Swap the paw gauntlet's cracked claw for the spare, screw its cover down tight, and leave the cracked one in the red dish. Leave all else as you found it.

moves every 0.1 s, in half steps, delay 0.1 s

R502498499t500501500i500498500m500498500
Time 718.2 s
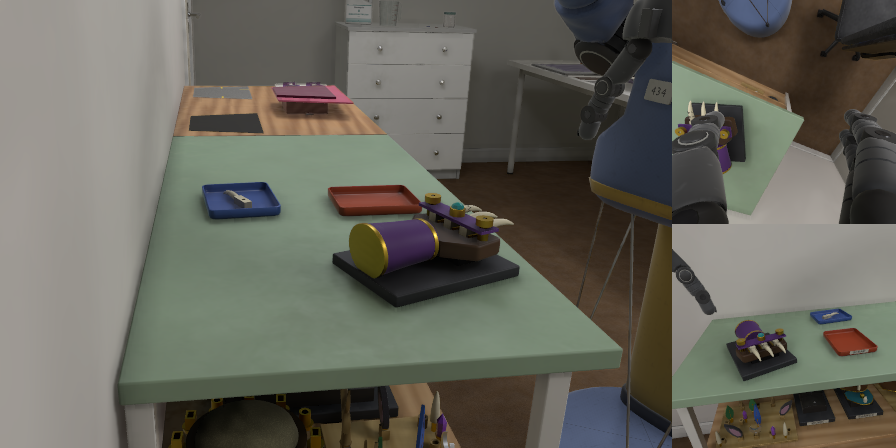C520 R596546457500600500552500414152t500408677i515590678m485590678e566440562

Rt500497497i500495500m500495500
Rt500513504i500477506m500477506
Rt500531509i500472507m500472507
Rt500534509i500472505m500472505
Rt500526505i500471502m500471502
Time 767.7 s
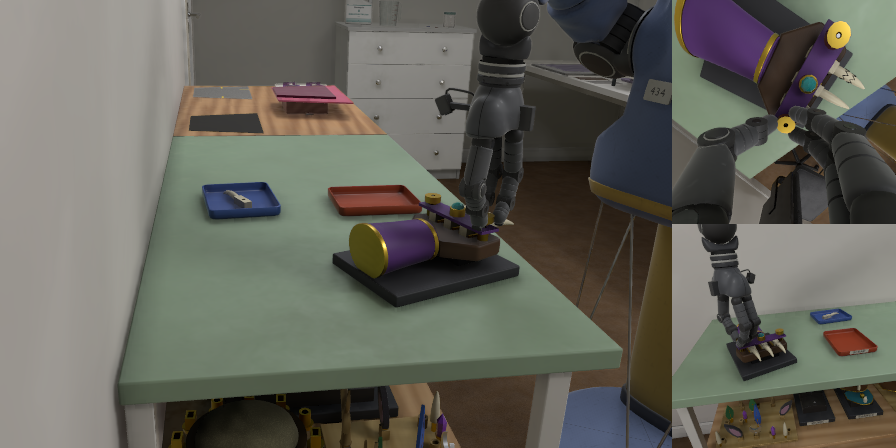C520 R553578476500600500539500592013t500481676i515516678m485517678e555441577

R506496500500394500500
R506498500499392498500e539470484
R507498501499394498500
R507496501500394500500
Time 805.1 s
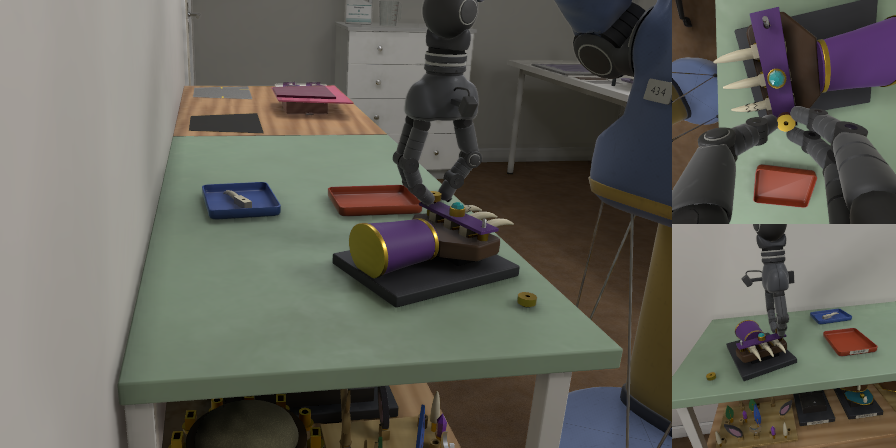C520 R538578502500600500404500471013t500481676i515518678m485515678e564425592

Rt500506498i500495498m500499499
R504498498500510500500t500502499i500497499e484512502
R503498497500524500500t500499500i500500499m500499500e463528515
R503498497500552500500t500498500i500501500m500501500e420562537
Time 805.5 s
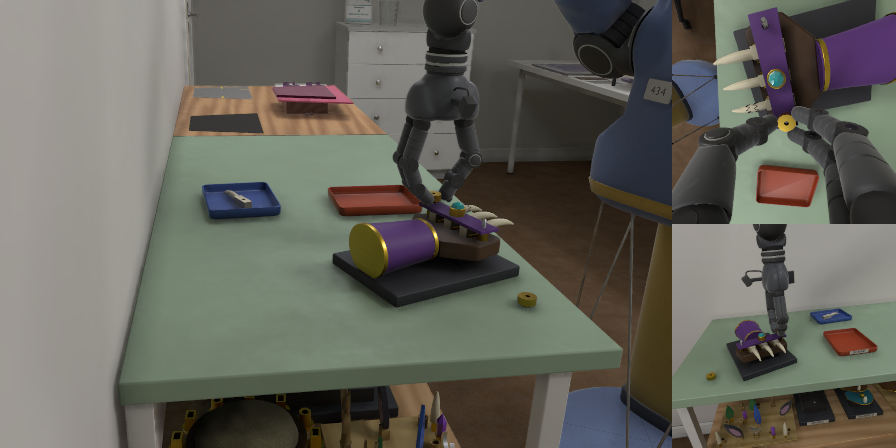C520 R539578502500600500402500479015t500480677i515519678m485516678e560427594

R502498495500584500500t500497500i500503500m500502500e385598551
R501498497501600502500t500496500i500504500m500503500e397596539
R501498497501602502500m500502499
R505496496501602502500
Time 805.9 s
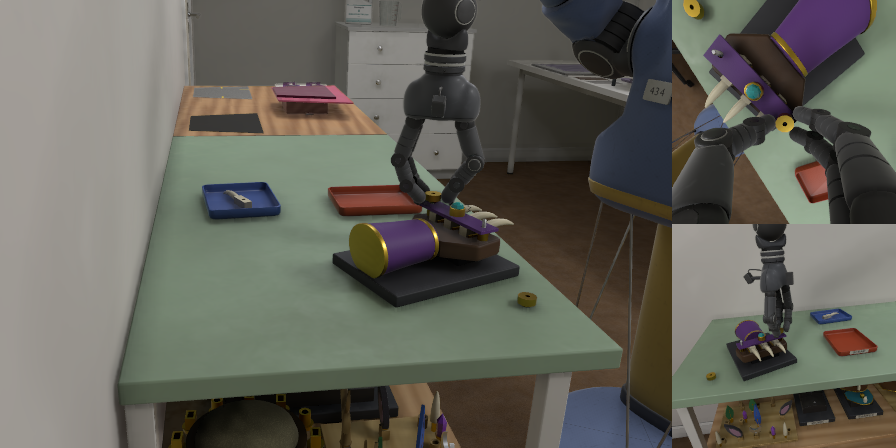C520 R538578501500600500410500544022t500476677i515522678m485519678e542444602

R506498498500600500500m500503500
R502498499500600500500e476532503
R497500499501600502500
R499498498501600502500
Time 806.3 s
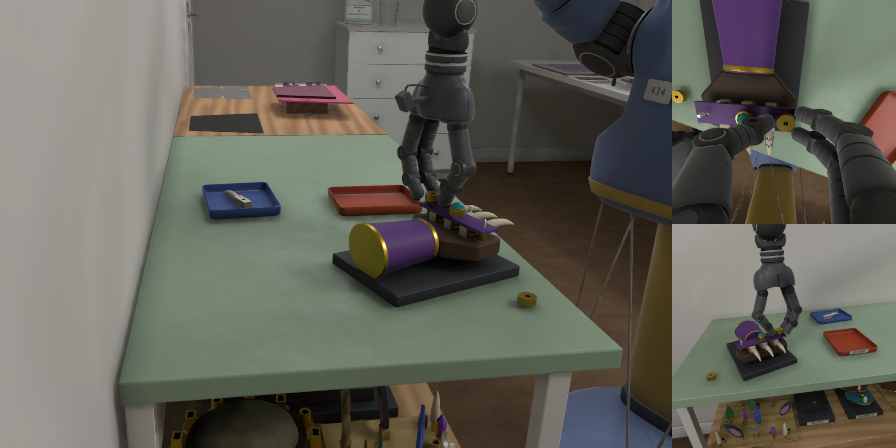C520 R538578501500600500464500593024t500476677i515523678m485522678e537450604

R502498499500600500500
R500498500500600500500e480530504
R500498500500596500500
R502498499501592502500e489516500
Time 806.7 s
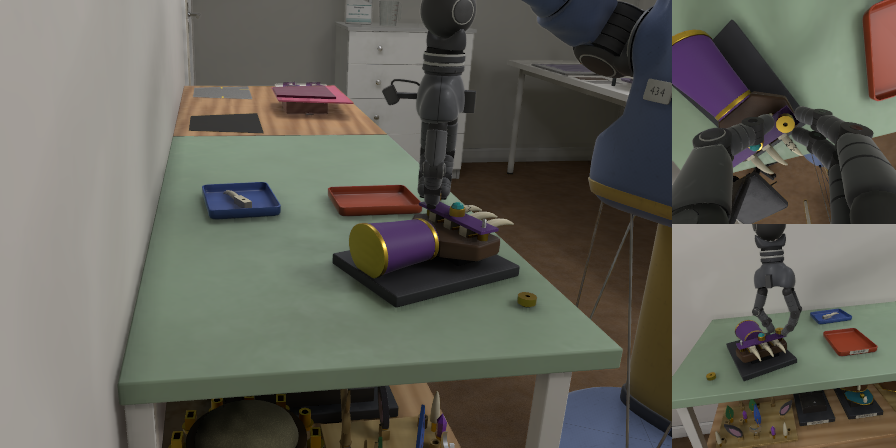C520 R537578501500600500536500593024t500476677i515523678m485522678e532456606

R502498499501590502500e495510498
R503498501500594500500m500501500
R501498502500598500500e483528505
R499498503500602500500
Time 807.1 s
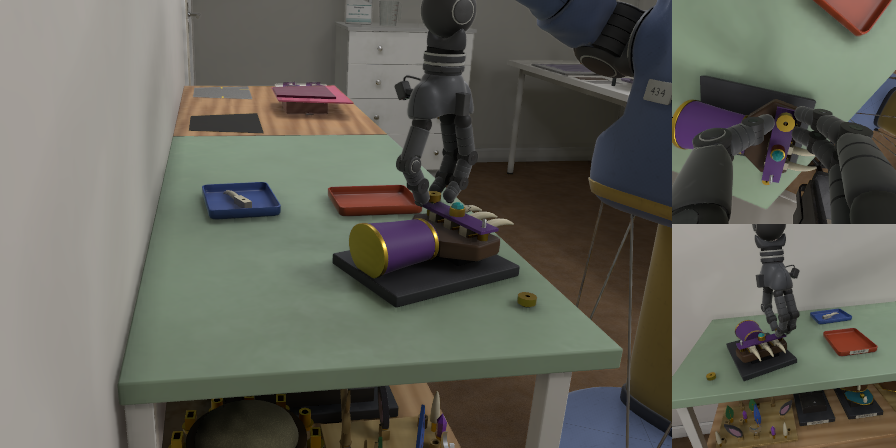C520 R537578502500600500587500548025t500476677i515523678m485523678e530460606

R503496501500600500500e484526502
R503498503500600500500
R503498501501600502500
R503498501502600499500e487528499
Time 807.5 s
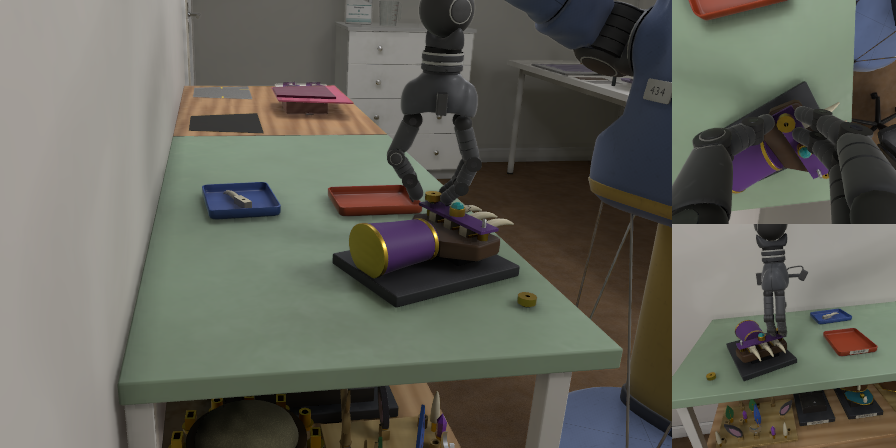C520 R537578502500600499597500476025t500476677i515523678m485523678e527465608

R503498501502600499500
R504496500501598502500
R504498500501598502500e487524501
R504498500500596500500
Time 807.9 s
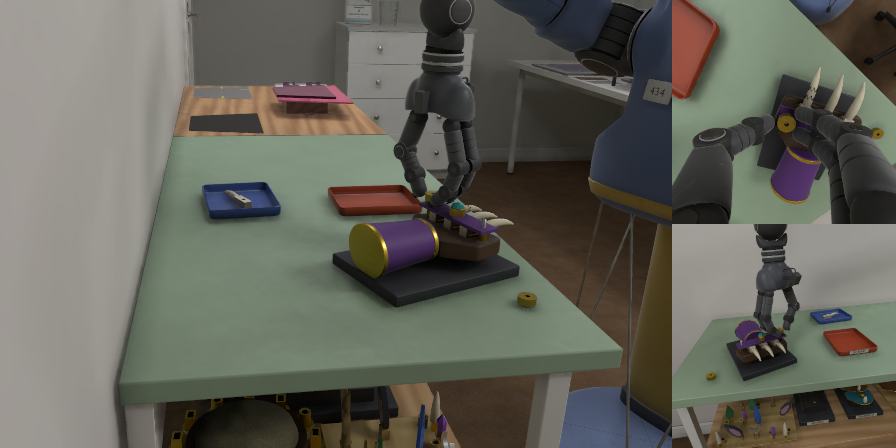C520 R537578502500600500557500418025t500476677i515523678m485523678e524470608

R504498500500596500500e488522503
R504498500500596500500e494514500
R504498500501592502500e506490498
R504498500501590502500e504492498
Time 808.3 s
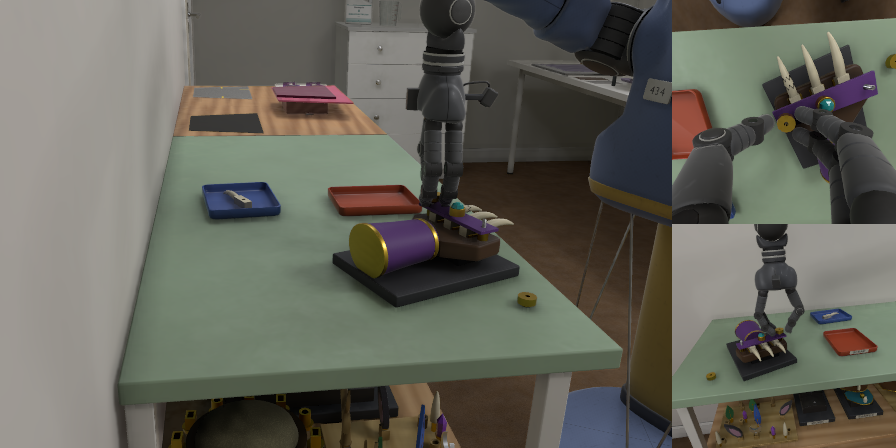C520 R537578503500600500489500401025t500476677i515523678m485523678e524471608

R506498498500590500500
R504500498500594500500e489522500
R502500499500584500500
R504496498501548502500
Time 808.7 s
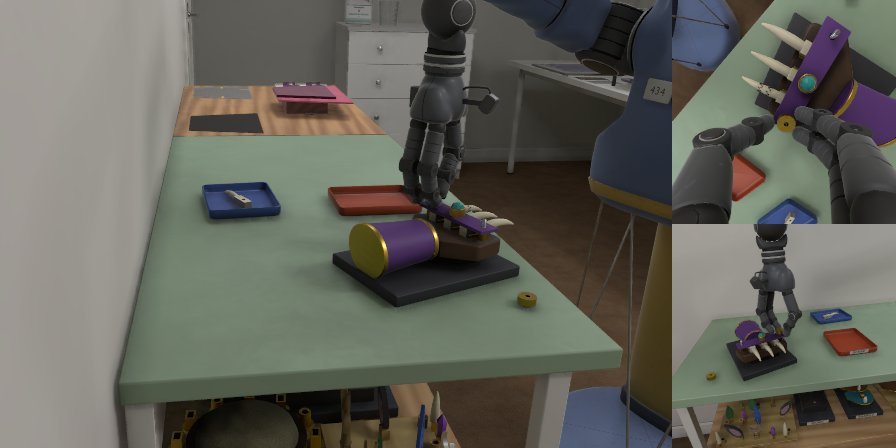C520 R538578502500600500431500428025t500476677i515523678m485523678e523473608

hold
hold
hold
R502498499500498500500t500506500i500495500m500495500e503494503
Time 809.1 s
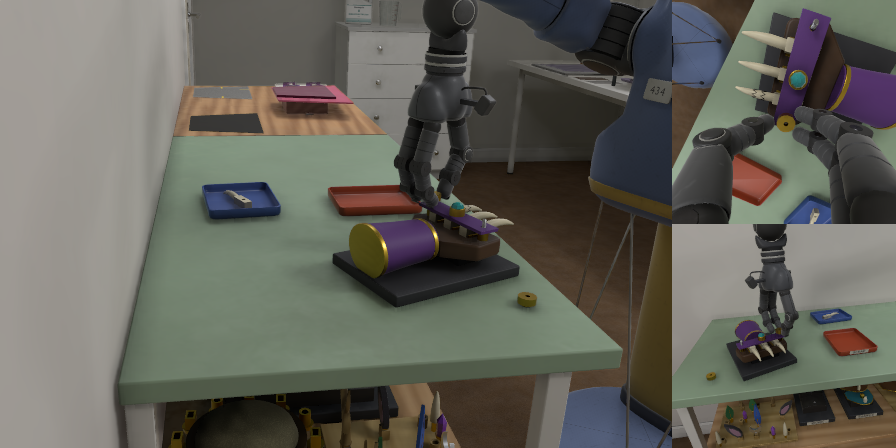C520 R538578502500600500426500433025t500476677i515523678m485523678e523474607

R504498500500494500500e509482501
R504496500500482500500i500494500e512472504
R502496499500466500500t500501500i500494500m500495500
R502498499500438500500t500503499i500498499m500499500
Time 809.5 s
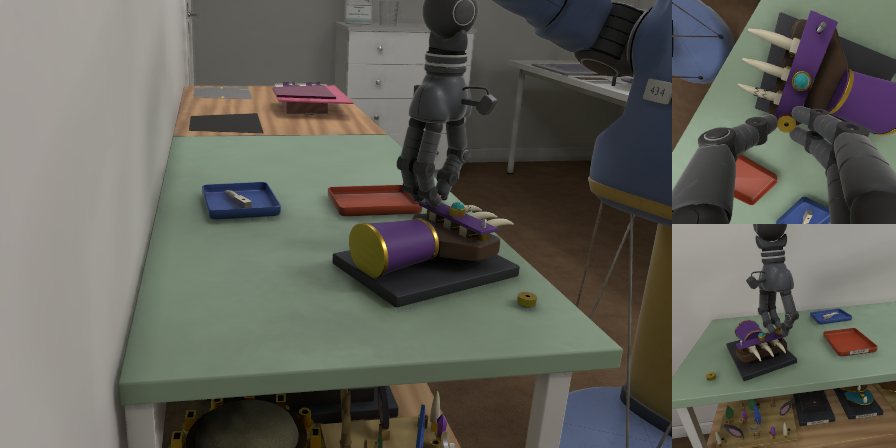C520 R538578502500600500436500423016t500480677i515519679m485519678e525469607

R502498499500414500500t500507498i500496498m500497499
R501498502499404498500t500511496i500494497m500495498
R501498502499400498500i500493497m500494497
R502498499500398500500t500511495i500492497m500493497e510480498
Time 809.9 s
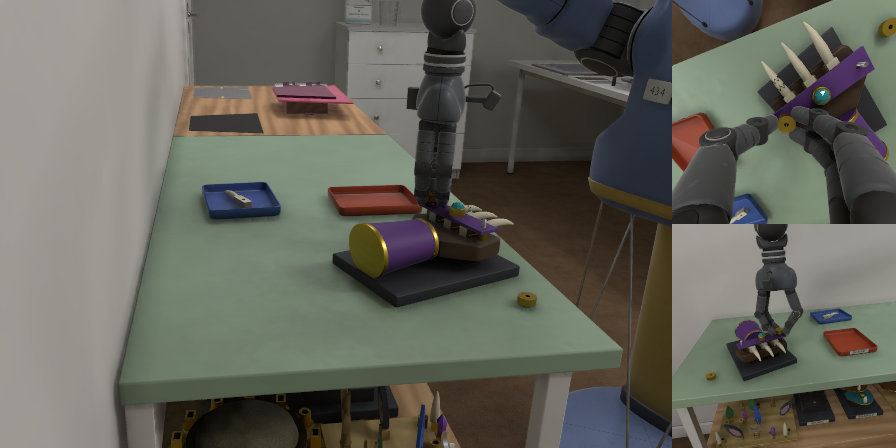C520 R538578503501600500498500400014t500482677i515519678m485518678e526466608

R501496497500400500500t500510496i500491497m500492497
R501496497500400500500m500493498e513478495
R503496497500402500500
R504496498500400500500e515476494
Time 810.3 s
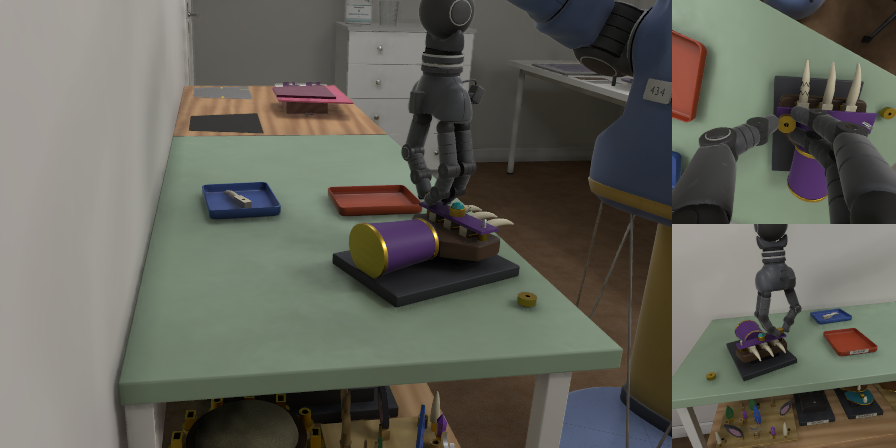C520 R537578502500600500566500425013t500482677i515518678m485517678e529461607

R503496497500400500500
R504496498500402500500e515476494
R504496498500400500500
R504496498500400500500e519476492
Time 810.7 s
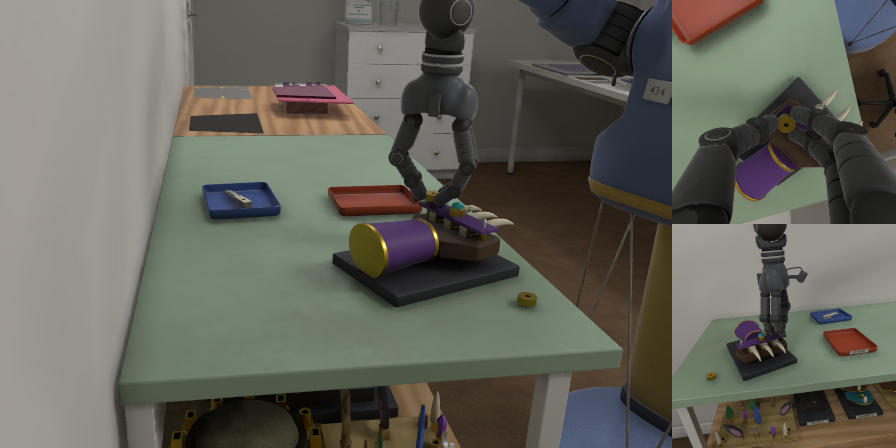C520 R537578502500600500599500489013t500482677i515518678m485517678e533455605

R504496498500400500500
R506496498500402500500e519476492
R506496498500402500500
R506496500500400500500e521474489
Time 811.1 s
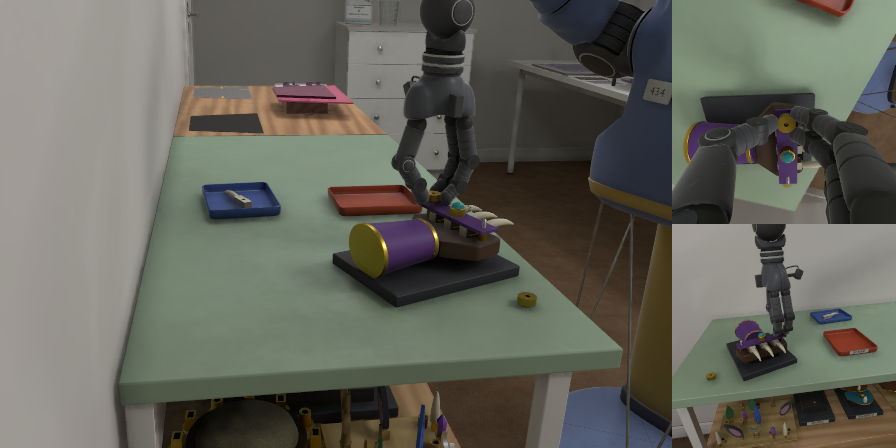C520 R537578501500600500581500559013t500482677i515518678m485517678e537449604

R506496500500400500500
R506496500500400500500e523474488
R506496500500402500500
R504496500500400500500e525472488
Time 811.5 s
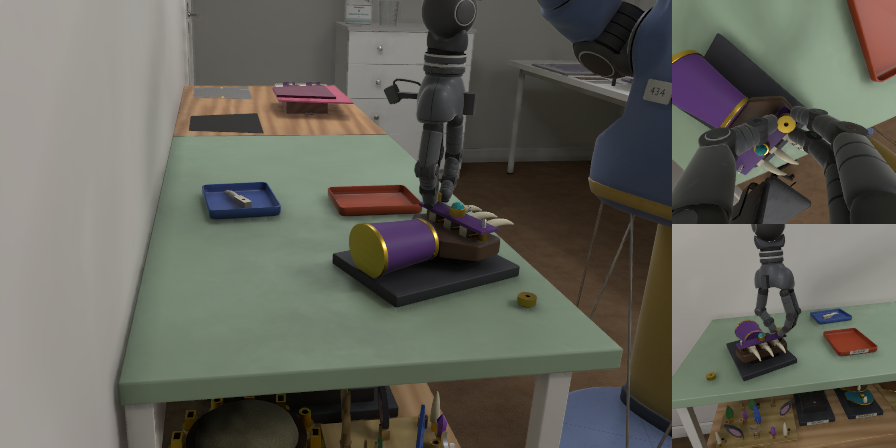C520 R538578501500600500520500598013t500481677i515518678m485517678e543443602

R505496502499396498500
R505496502500396500500
R505496502500396500500e530472484
R505496502500396500500
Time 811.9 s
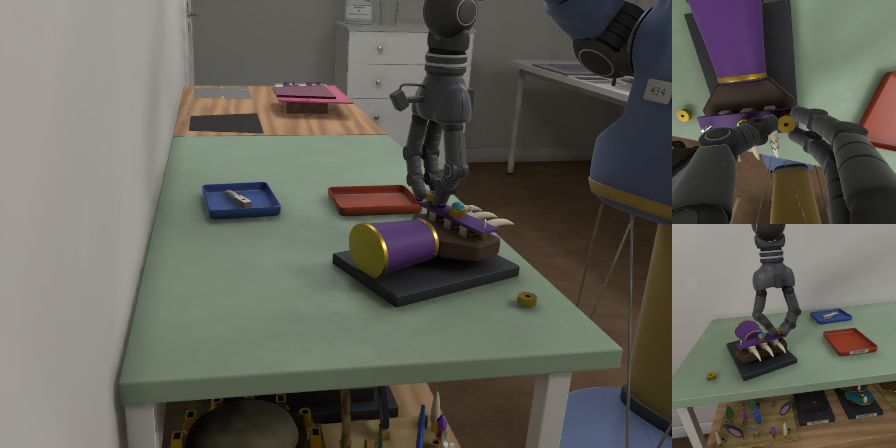C520 R538578501500600500446500584013t500481677i515518678m485517678e549436599

R505496502500396500500
R503496503500396500500e534474482
R503494503500396500500
R503494501500396500500
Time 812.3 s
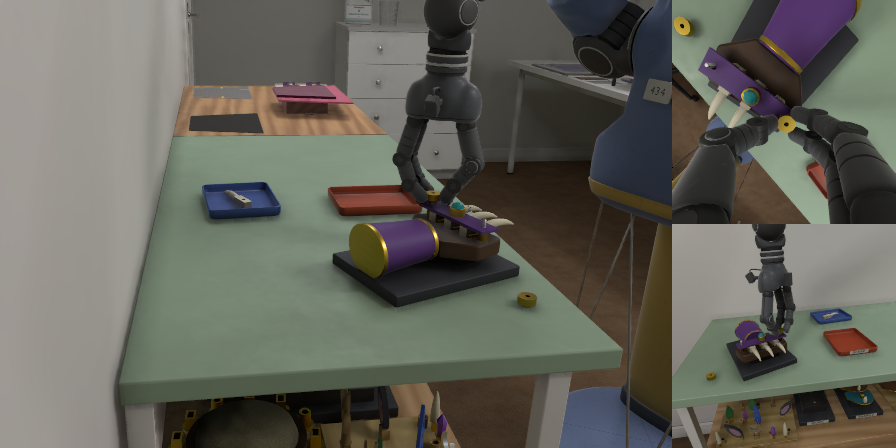C520 R539578502500600500403500523013t500482677i515518678m485517678e557430596

R503492501500398500500
R503492501500428500500
R502492499500468500500
hold
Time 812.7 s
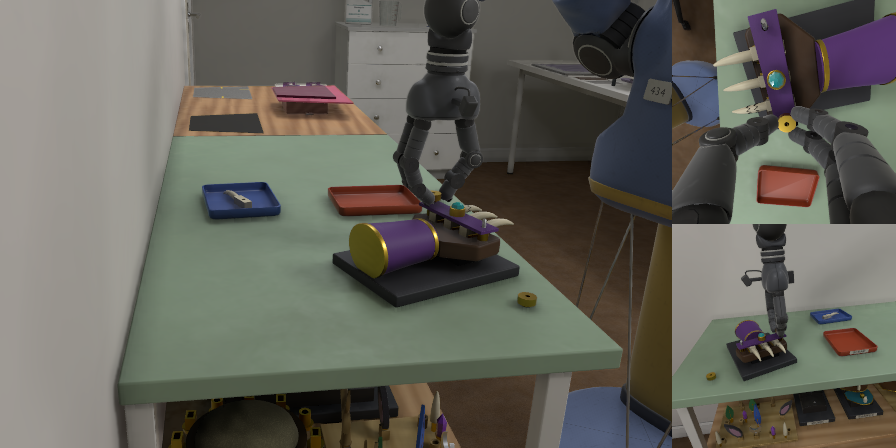C520 R539578502500600500404500471013t500482677i515518678m485517678e562426594

hold
R502496499500512500500t500507497i500495498m500496498e484512502
R502498499500530500500t500502500i500499500m500499500
R501496497500560500500t500499500i500501500m500501500
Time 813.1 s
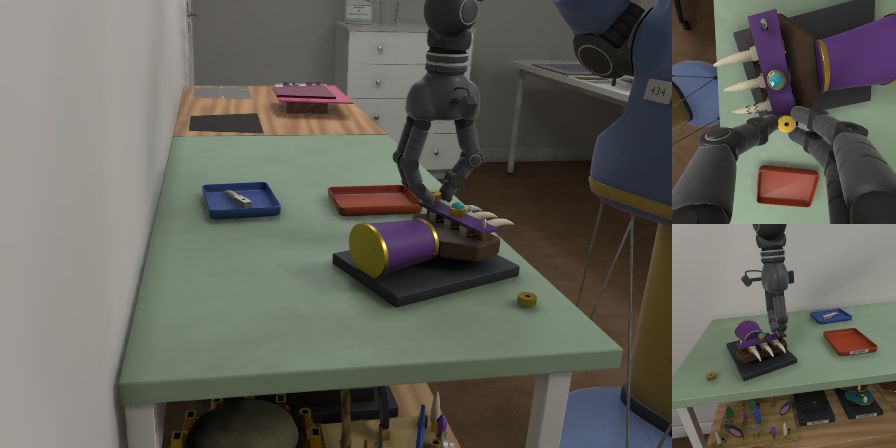C520 R539578502500600500402500481014t500481677i515518678m485518678e559428595

R503496497501588502500t500498500i500503500m500502500
R503498497501602502500t500497500i500504500m500504500
R501498497500602500500t500497500i500504500m500504500
R501498497500602500500m500503500e466534512
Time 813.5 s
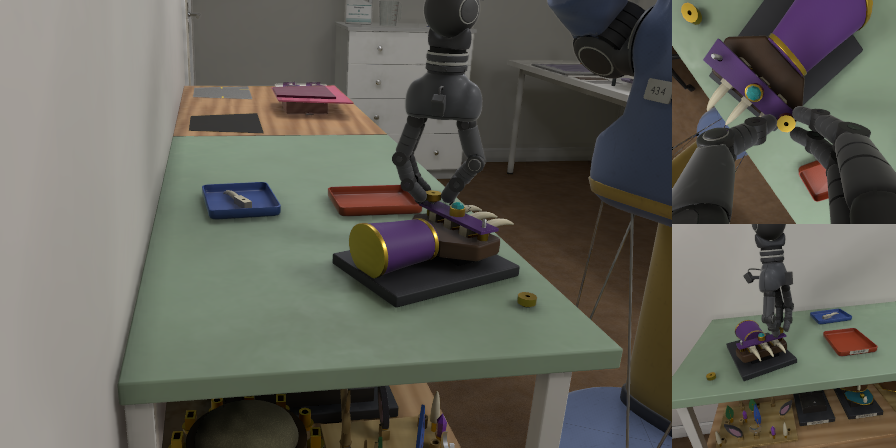C520 R538577501500600500412500548021t500478677i515522678m485521678e552434598

R501498497500600500500t500498500i500501500
R503498497501600502500
R502498499501600502500e468532506
R502498499500600500500
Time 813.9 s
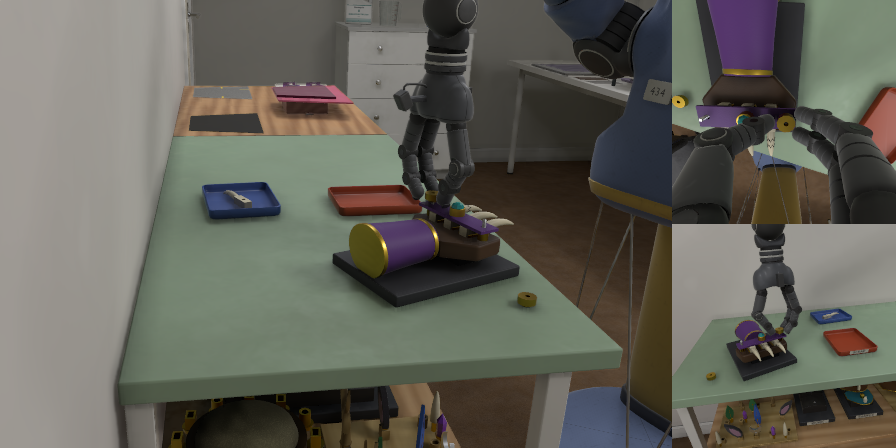C520 R538577501500600500468500595024t500476677i515523678m485522678e545440601

R502498499500602500500e471532508
R500498500501600502500
R500498500501600502500
R500498500500600500500e474534506
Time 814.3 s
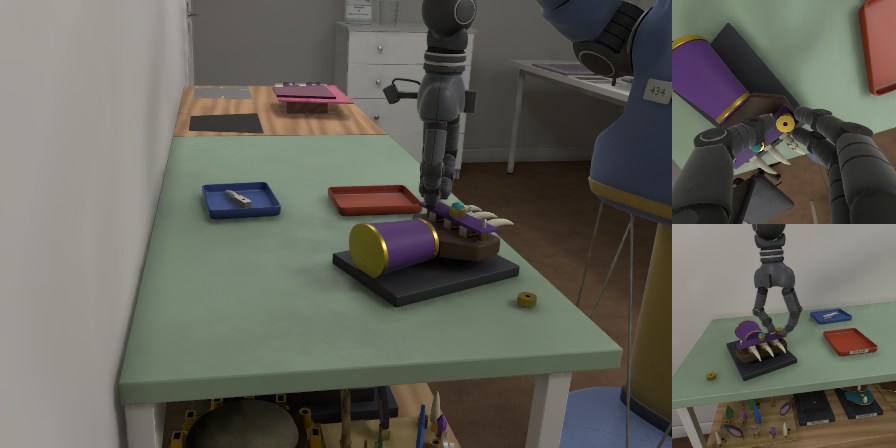C520 R538577501500600500541500591024t500476677i515523678m485522678e539447603

R500498500500602500500
R500498500500600500500
R503498501501598502500e478530505
R503498501501600502500
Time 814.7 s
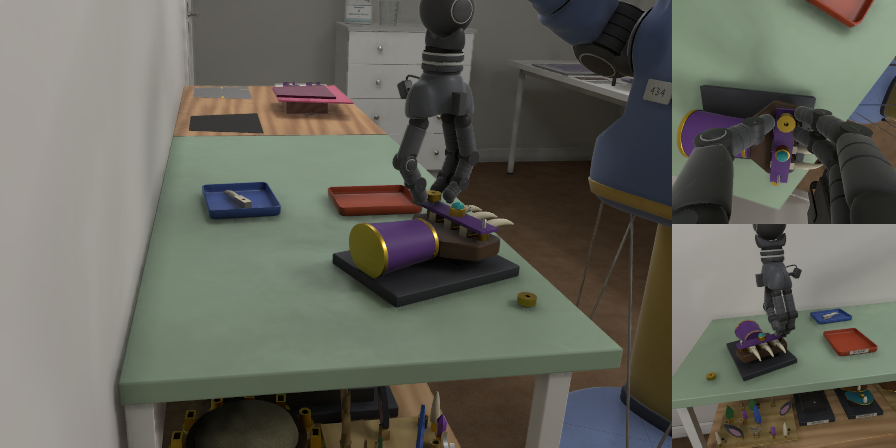C520 R537578501500600500592500539024t500476677i515523678m485522678e535453605

R503496501500600500500e480528504
R503498501500602500500
R503498503500600500500
R505500502500600500500e482530503
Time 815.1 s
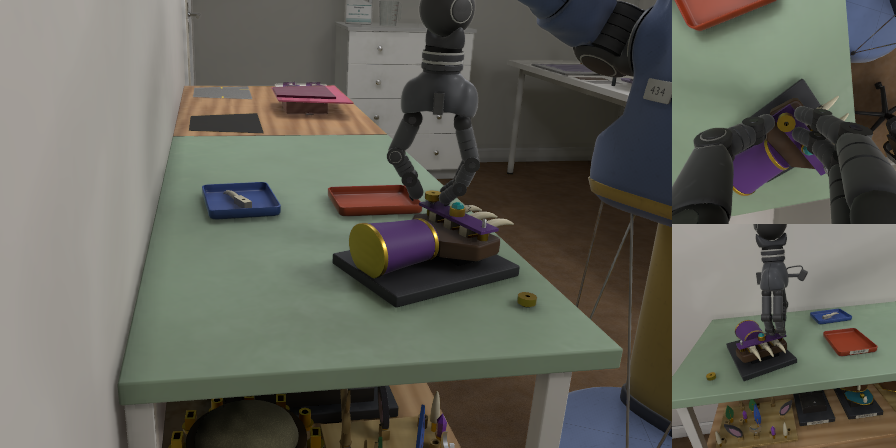C520 R537578502500600500594500466024t500476677i515523678m485522678e530459607

R503498501500600500500
R504496500502598499500
R504498500500596500500e487526501
R504498500501596502500
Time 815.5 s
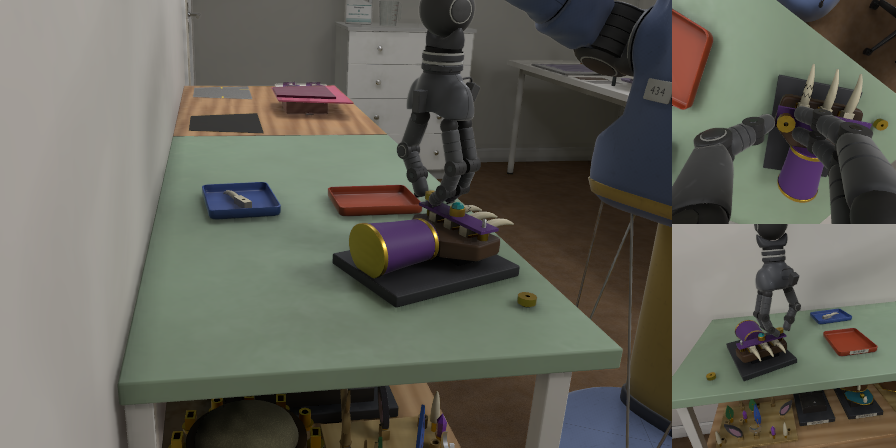C520 R537578502500600500547500412024t500476677i515523678m485522678e527464608

R506498500501596502500
R504498500500594500500e487526499
R504498498500594500500
R504498500500596500500e487524501
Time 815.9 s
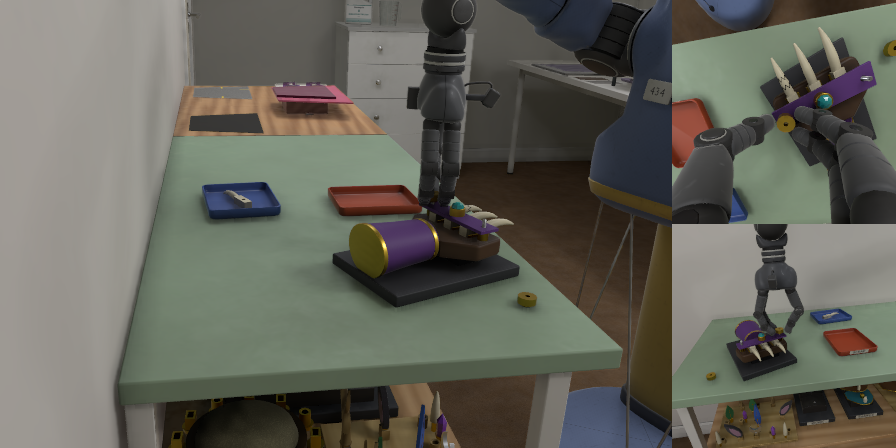C520 R538578502500600500478500402024t500476677i515523678m485522678e525469608

R506500498500596500500
R504498498500594500500e491520499
R504498498500560500500
R502496499501522502500
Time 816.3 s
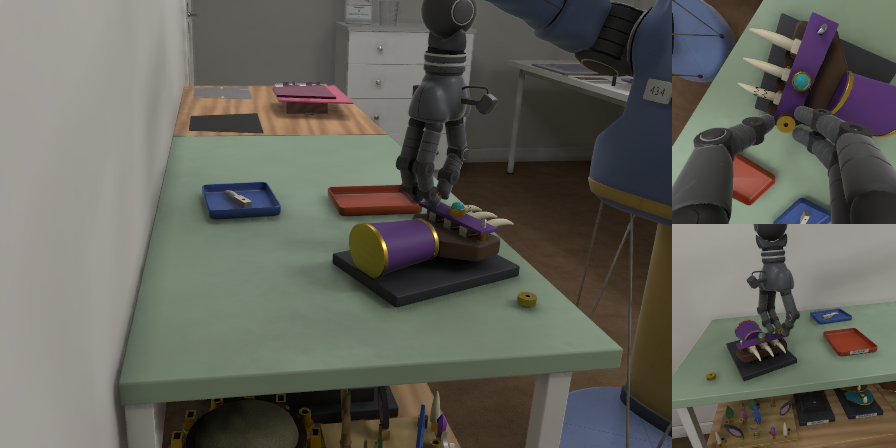C520 R538578502501600500426500432024t500476677i515523678m485522678e523472608

hold
R504498498500500500500
Rt500505500i500496500m500497500
R503498501500498500500t500507500i500494500m500495500
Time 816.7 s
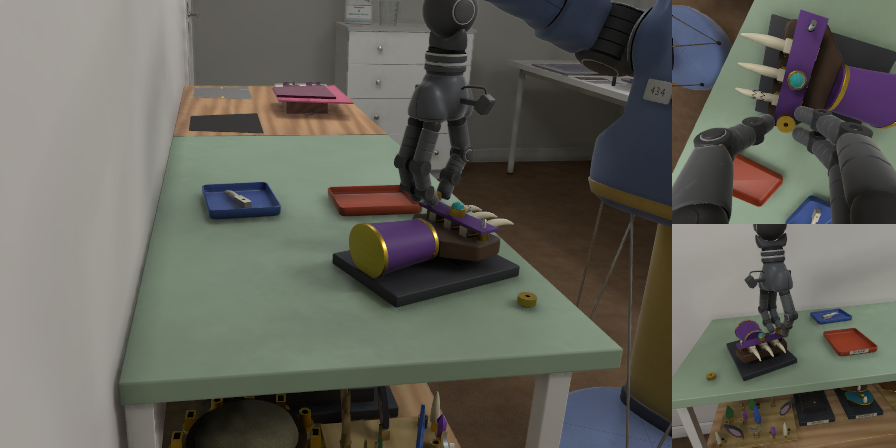C520 R538578502500600500425500434023t500477677i515523678m485522678e523472608

R503498501500494500500m500495500e504490500
R502498499500484500500t500502499i500494500m500495500e508484499
R502496499500468500500i500499499m500495500
R500498500500440500500t500506498i500497499m500498499
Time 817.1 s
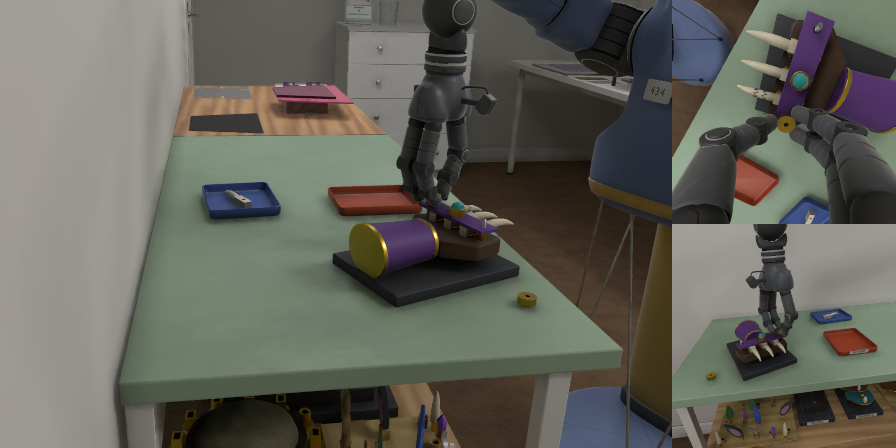C520 R538578502500600500434500425016t500480677i515518679m485518679e525469608

R501498502500416500500t500510497i500495498m500496498e506486500
R501496502500404500500t500512496i500493497m500495497
R500496500500400500500t500512496i500492497m500494498e512478497
R499498498500400500500i500491497m500493497
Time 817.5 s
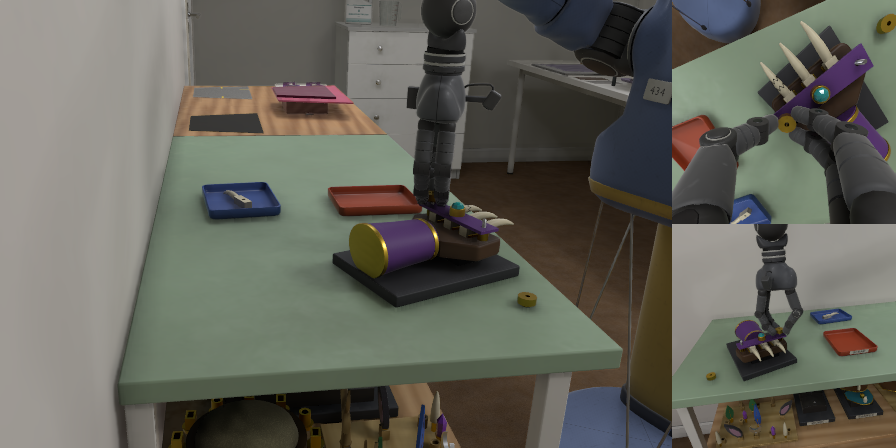C520 R538578503500600500496500400014t500482677i515518678m485518678e527465608

R501496497500402500500e514476497
R501496497500400500500
R501496497500400500500e514476497
R501496497500400500500
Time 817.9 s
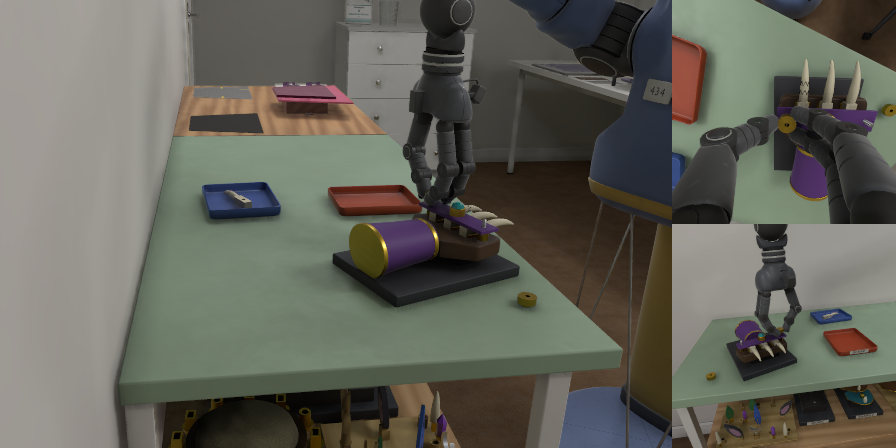C520 R537578502500600500564500423013t500482677i515518678m485518678e530460607

R503496497500400500500e515478494
R503496497500400500500
R504496498500400500500e517476493
R504496498500400500500
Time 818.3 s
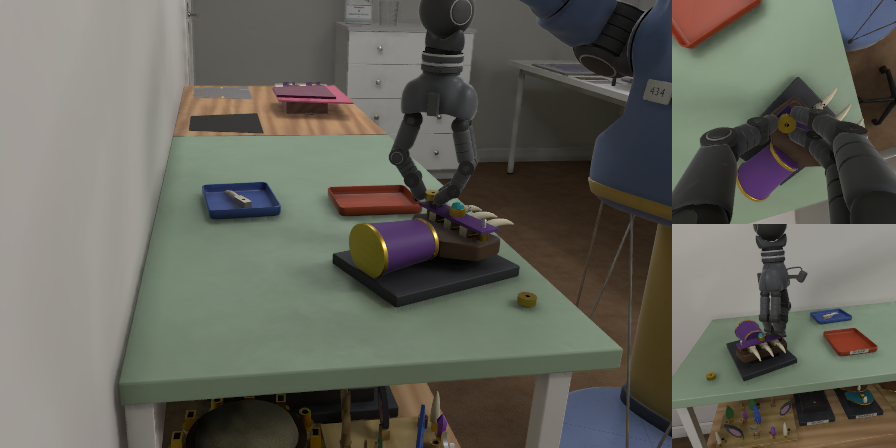C520 R537578502500600500599500486013t500482677i515518678m485518678e534454605

R506496498500400500500e518474491
R504498498500400500500
R506498498499400498500e521474489
R506498498501400497500
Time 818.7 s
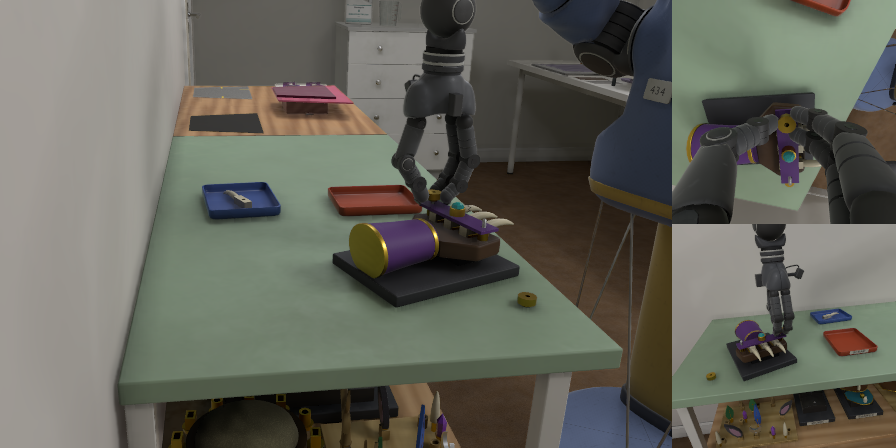C520 R537578501500600500583500556013t500482677i515517678m485518678e538448604

R506496498500400500500
R506496500500402500500e522476491
R504498500500400500500
R504496500500398500500e527472487
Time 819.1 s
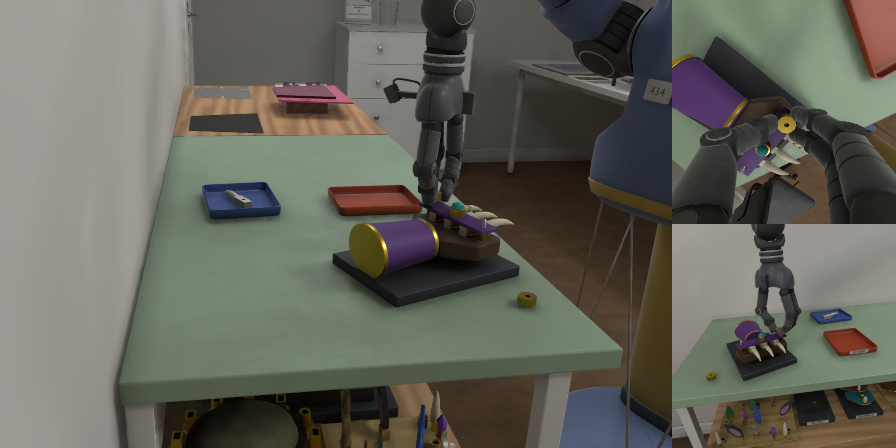C520 R538578501500600500522500597013t500482677i515517678m485518678e544442601

R504496500500396500500
R505496502500394500500
R505498502500396500500e529474486
R503498503500396500500
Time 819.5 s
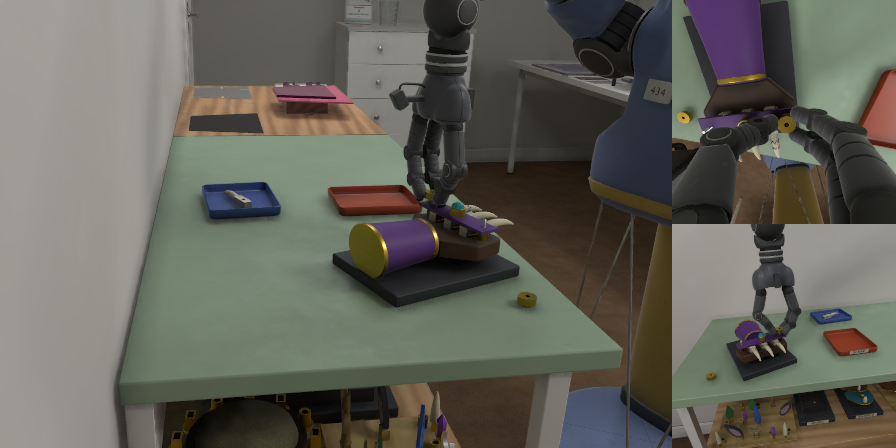C520 R538578501500600500448500585013t500482677i515517678m485518678e550435598

R503496503500396500500e532474483
R503496503500396500500
R503496503500396500500
R503494501502396499500e537474479
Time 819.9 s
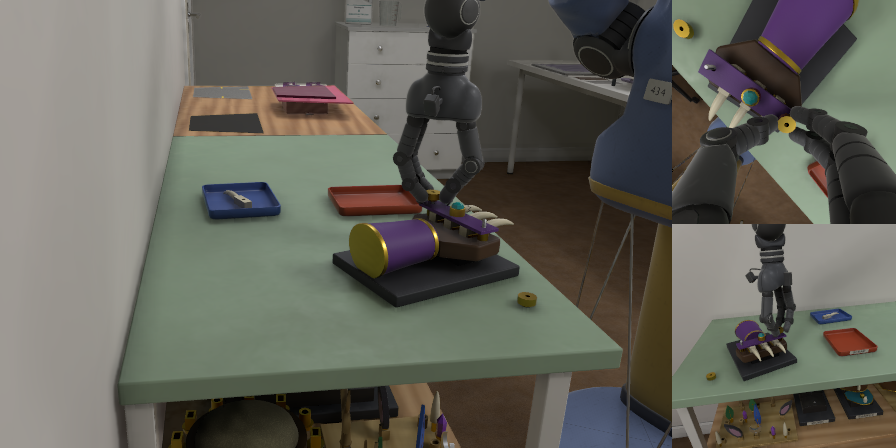C520 R539578501500600500403500525013t500482677i515517678m485518678e558429595

R501492502502398499500
R501492502500422500500
R503496501500464500500
R502498499500492500500
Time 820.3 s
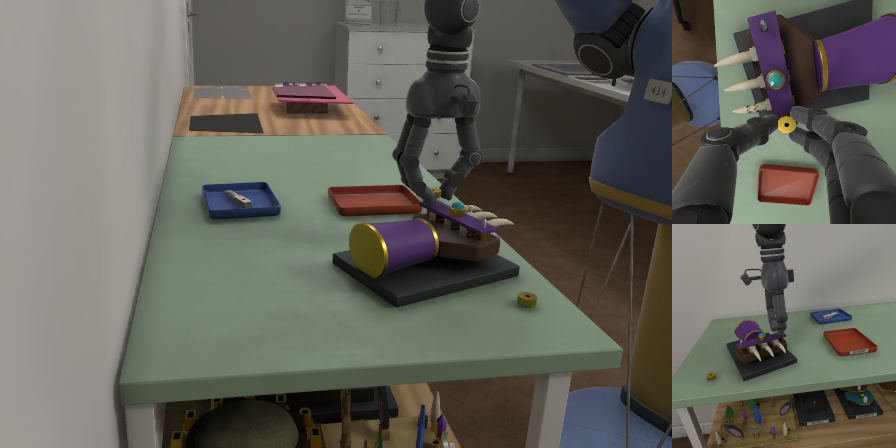C520 R539577502500600500404500471013t500482677i515517678m485518678e564425592

hold
hold
R502492499
R502484499e492504507
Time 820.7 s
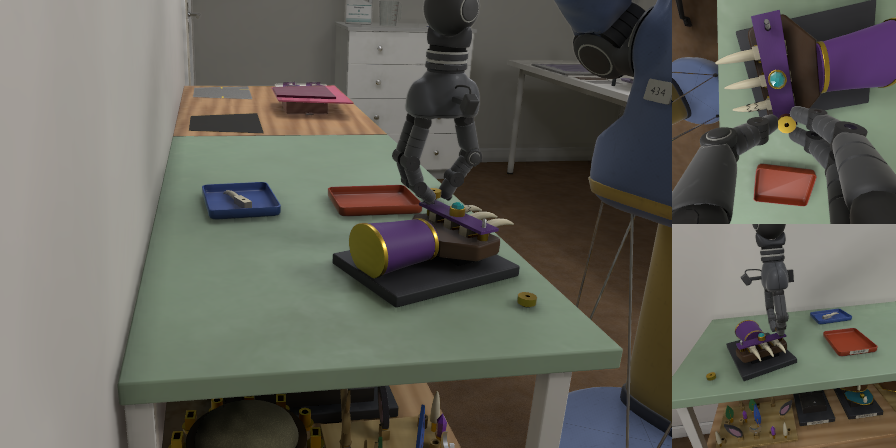C520 R539577502500600500404500471013t500482677i515517678m485518678e564425593

R502476506500514500500e473514528
R501470513500536500500e449528549
R499474524500556500500e421552566
R497482536500570500500e403572576
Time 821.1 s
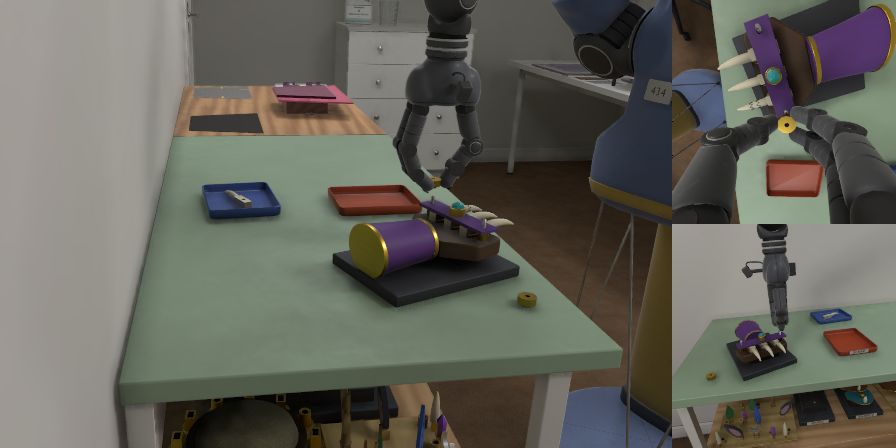C520 R538571505500600500400500494013t500482677i515517678m485518678e554430603

R496490543500576500500e424562568
R497494546503578501500
R498496544503576501500
R498496544500576500500
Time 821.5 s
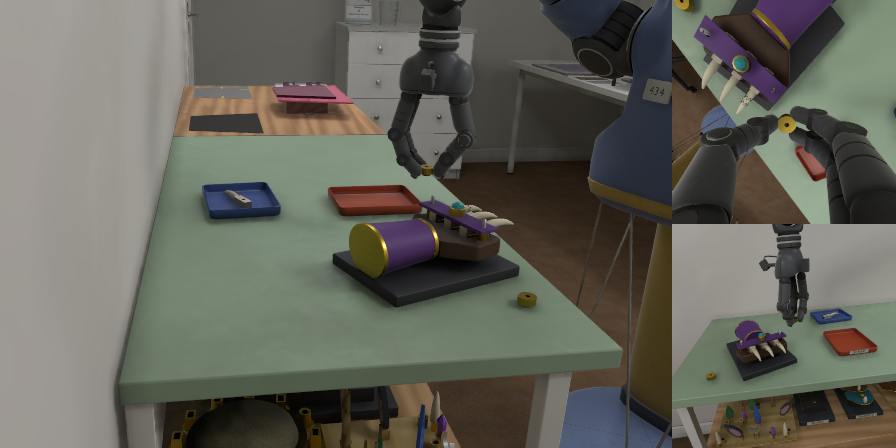C520 R537570514500600500413500549013t500482677i515517678m485518678e543439616

R495504545500576500500
R494510543502576499500e478524537
R496518538502576499500
R499526530501576502500
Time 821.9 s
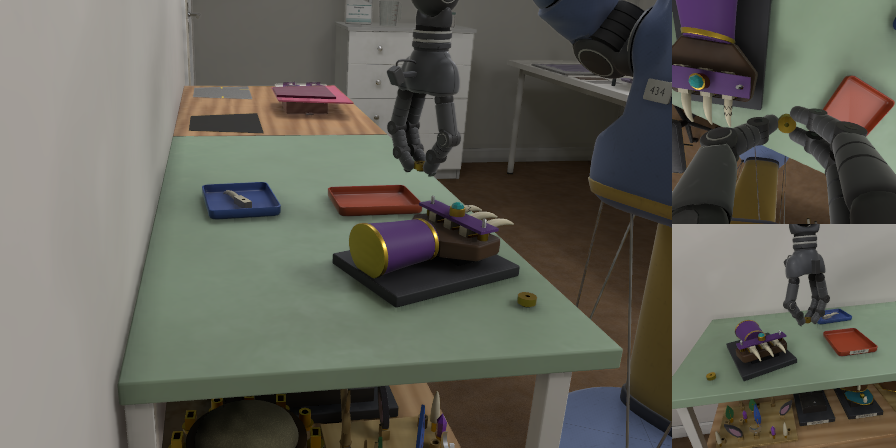C520 R535573524501600499453501588013t500482677i515517678m485518678e538444626

R501534523503576501500
R502540514503576501500e472540505
R500544506501576502500e472540500
R503544501501576502500e471542499
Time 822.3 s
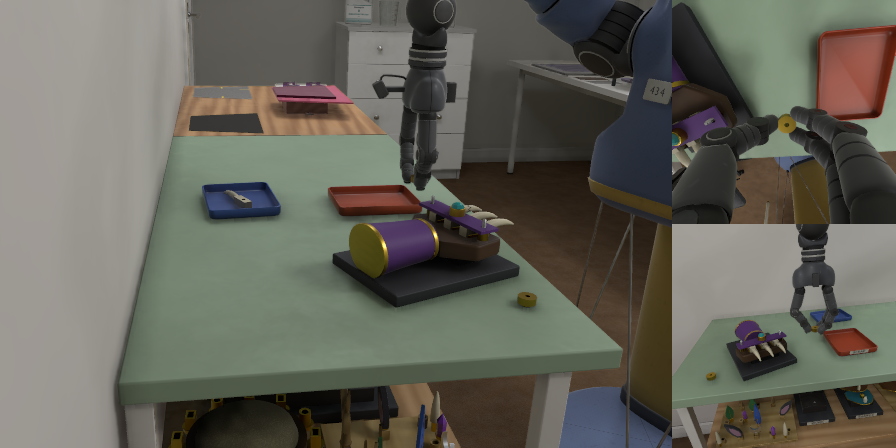C520 R535582527500600500508500600013t500482677i515517678m485518678e532452628

R503542501500576500500e472542496
R502544499500578500500e474544495
R504544498500578500500e474546495
R504544498499576503500e474546495
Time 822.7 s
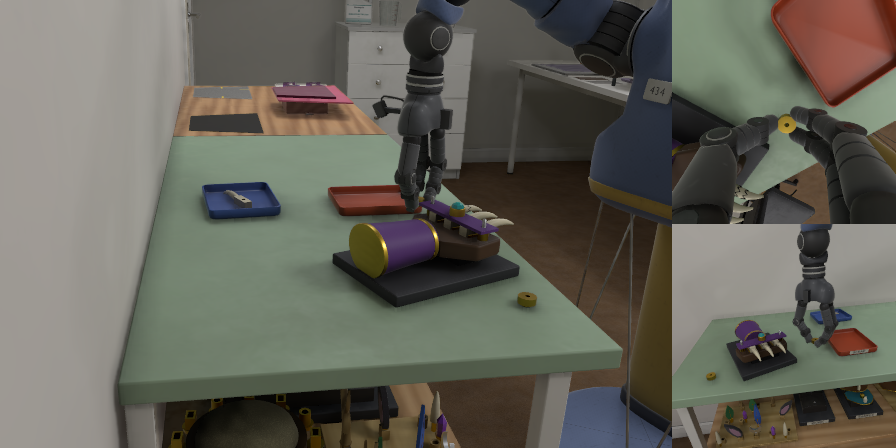C520 R535592527501600500561499579013t500482677i515517678m485518678e527461627

R502534499499562503500e480538497
R504526500500546500500e484530498
R503514501500528500500
hold
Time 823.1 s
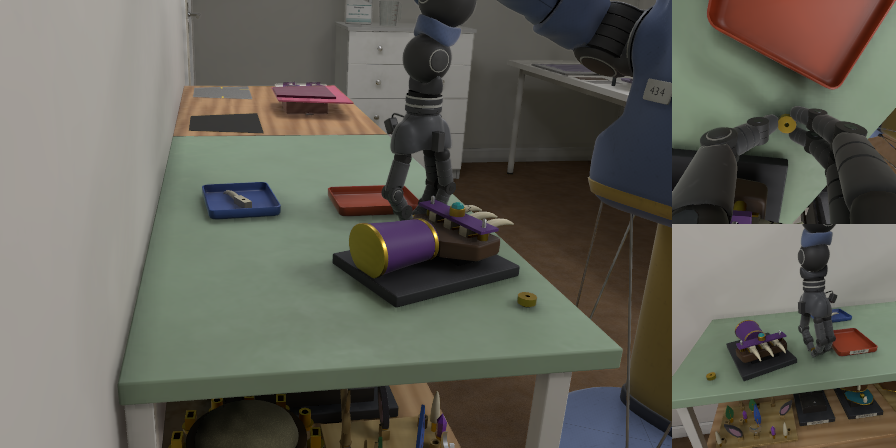C520 R535598527500600500585500552013t500482677i515517678m485518678e524467626

R503500501500502500500
hold
Rt500506497i500498499m500497499
Rt500497499i500503499m500504500
hold
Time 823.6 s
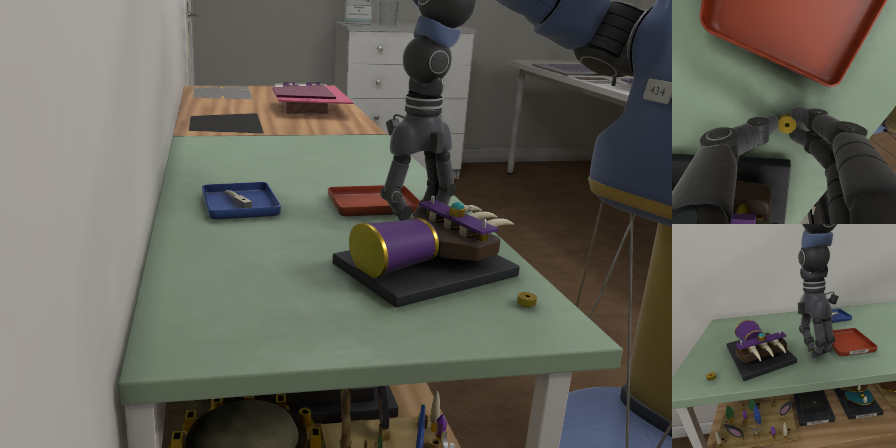C520 R535598527500600499586500551014t500482677i515518678m485519678e524467627

Ri500503499m500503499
Rt500496499i500503499
Rt500495500i500504500
Rt500494500i500506500m500499500
